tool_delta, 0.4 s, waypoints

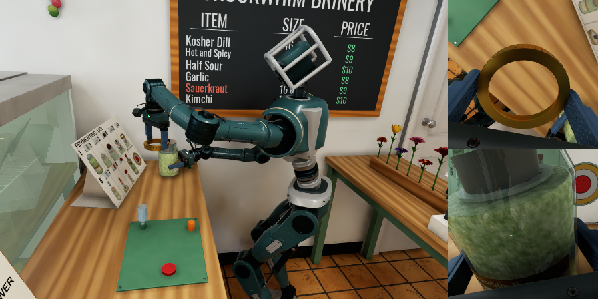R -255 591 1335, -88 14 -45, -45 0 89, 100. L -239 383 1045, 1 100 0, -70 1 72, 91. Base. Camera 1454, 2 36 93, 100 -5 0

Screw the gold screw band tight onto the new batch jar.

R498500500500499500490 L390623517500500447490 B500500500
